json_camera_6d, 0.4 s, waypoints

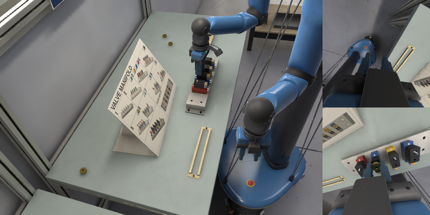R 177 -170 1280, 9 67 73, 45 -68 58, 25. L 288 158 929, 9 67 73, -99 -4 15, 36. Base. Camera 953, -9 -68 -73
{"right": {"position": [0.177, -0.170, 1.280], "rotation": [-0.891, -0.275, 0.362, 0.446, -0.685, 0.576], "gripper": 0.025}, "left": {"position": [0.288, 0.158, 0.929], "rotation": [-0.131, 0.738, -0.662, -0.987, -0.037, 0.155], "gripper": 0.036}, "base": [0.000, 0.000, 0.000]}

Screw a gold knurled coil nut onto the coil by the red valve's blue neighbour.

{"right": {"position": [0.177, -0.169, 1.281], "rotation": [-0.152, -0.716, 0.681, 0.984, -0.172, 0.039], "gripper": 0.000}, "left": {"position": [0.288, 0.158, 0.929], "rotation": [-0.131, 0.738, -0.662, -0.987, -0.037, 0.155], "gripper": 0.036}, "base": [0.000, 0.000, 0.000]}
